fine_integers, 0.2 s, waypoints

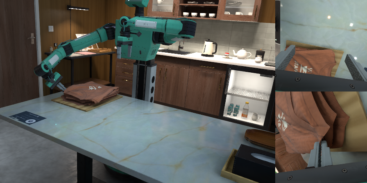R 585 -296 845, -64 28 -71, 65 -30 -70, 3. L 486 125 1118, 1 0 -100, 100 -4 1, 110. Base. Camera 1822 878 1338, -86 -42 -28, -45 89 6
58547,-29551,84523,-20475,-13227,5462,338,48583,12450,111844,22642,21720,57,10998,0,0,0

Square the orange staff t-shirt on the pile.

58820,-29828,84196,-20352,-13359,5542,0,48587,12445,111844,22645,21722,50,10998,6,2,-1
